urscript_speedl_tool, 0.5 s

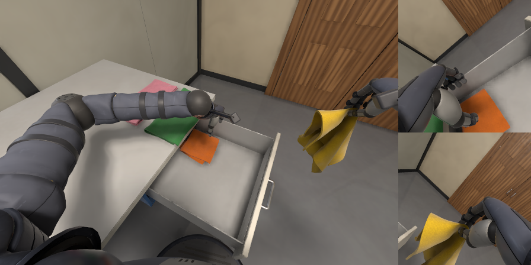R 388 276 301, 8 94 33, 22 -34 92, 0, tips 16 45 122, 21 60 126, 4 60 125, -13 53 121, -28 55 109. L 63 471 428, 2 100 3, -47 4 -88, 65, tips 15 -7 124, 21 -87 125, 4 -87 125, -13 -88 121, -27 -88 109. Base. Head 12 50. Camera 1279, 0 77 64, 100 0 0

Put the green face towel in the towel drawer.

speedl(in_tool([0.000, 0.000, 0.000, 0.00, 0.00, 0.00]), a=5) # right
rq_move(255) # right
set_thumb([0.000, 0.000, 0.000]) # right
set_index([0.000, 0.000, 0.000]) # right
set_middle([0.000, 0.000, 0.000]) # right
set_ring([0.000, 0.000, 0.000]) # right
set_little([0.000, 0.000, 0.000]) # right
speedl(in_tool([-0.063, -0.008, -0.124, 0.05, 0.00, 0.00]), a=5) # left
rq_move(70) # left
set_thumb([0.000, 0.003, 0.000]) # left
set_index([0.000, -0.002, 0.000]) # left
set_middle([0.000, -0.004, 0.000]) # left
set_ring([0.000, -0.002, 0.000]) # left
set_little([0.000, 0.000, 0.000]) # left
set_base([0.000, 0.000, 0.000])
set_head([0.00, 0.00])
